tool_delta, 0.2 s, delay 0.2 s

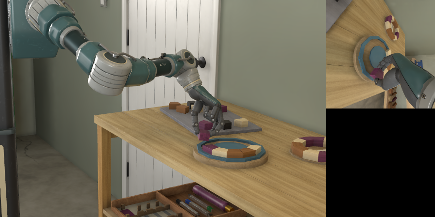R 137 490 1594, -13 91 -39, 99 15 2, 27, tips 15 26 124, 24 67 125, 6 68 125, -10 42 56, -22 42 51. Base. Camera 565, 0 25 97, 100 -2 0

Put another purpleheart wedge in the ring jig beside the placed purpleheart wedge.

R504503508501501501485t501519495i499490497m500491497r500500500l501500500 B500500500
